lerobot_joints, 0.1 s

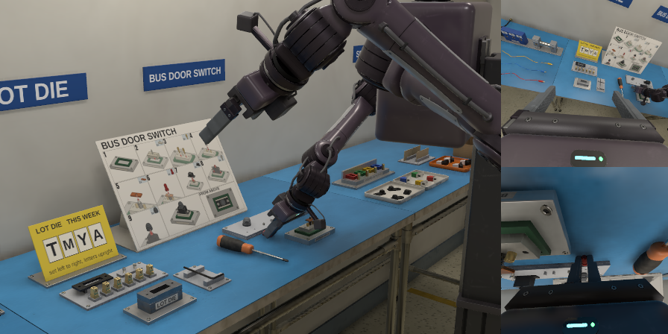R joints 52 35 -103 101 -21 -70 128, 450 -96 916, 61 -11 -78, 18 98 0, 10. L joints 113 147 -68 132 -83 34 -99, 255 463 1328, 73 -23 -64, -16 -97 16, 110. Torso joints 919. Base. Camera -199 1287 1510, 44 -86 -26, -89 -46 0
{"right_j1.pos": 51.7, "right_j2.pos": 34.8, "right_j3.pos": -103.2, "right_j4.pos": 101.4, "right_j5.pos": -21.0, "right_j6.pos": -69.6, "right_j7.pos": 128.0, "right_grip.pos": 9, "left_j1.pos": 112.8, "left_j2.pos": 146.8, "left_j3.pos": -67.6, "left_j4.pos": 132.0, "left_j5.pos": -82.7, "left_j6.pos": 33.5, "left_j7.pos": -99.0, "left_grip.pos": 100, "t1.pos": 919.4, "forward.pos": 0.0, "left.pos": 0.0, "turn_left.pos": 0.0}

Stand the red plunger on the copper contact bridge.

{"right_j1.pos": 51.5, "right_j2.pos": 35.2, "right_j3.pos": -102.4, "right_j4.pos": 102.0, "right_j5.pos": -21.6, "right_j6.pos": -69.8, "right_j7.pos": 127.9, "right_grip.pos": 0, "left_j1.pos": 112.8, "left_j2.pos": 146.8, "left_j3.pos": -67.5, "left_j4.pos": 132.1, "left_j5.pos": -82.7, "left_j6.pos": 33.6, "left_j7.pos": -99.0, "left_grip.pos": 100, "t1.pos": 919.3, "forward.pos": -0.1, "left.pos": -0.1, "turn_left.pos": 0.0}
